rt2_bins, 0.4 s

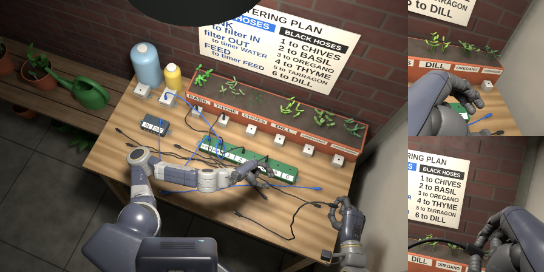R 505 -224 1203, 44 62 -65, 79 7 61, 1, tips 17 35 106, 18 57 108, 6 45 63, -10 43 56, -22 42 51. L 481 -9 1107, 21 -83 -52, -97 -26 2, 28, tips 15 -25 125, 23 -68 125, 6 -68 125, -10 -40 66, -21 -39 59. Base. Camera 25 -100 2372, 33 27 -91, 61 -79 -2

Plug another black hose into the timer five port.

0 135 142 86 137 172 145 255 128 128 128 128 128 128 128 128 128 128 128 128 128 128 128 128 128 128 128 128 128 180 128 128 128 128 128 128 128 128 128 128 128 128 128 128 128 128 128 128
